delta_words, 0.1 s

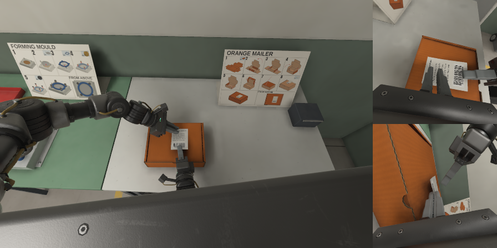R -29 690 268, -15 21 97, -3 -98 20, 0. L -48 671 354, 71 71 0, 1 0 -100, 10. Base. Head -7 60. Camera 792, 0 87 50, 100 0 0

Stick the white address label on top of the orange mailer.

R down 5 near 1 tipaway 0 L right 15 down 13 near 1 tipaway 0 B500500500 E499500
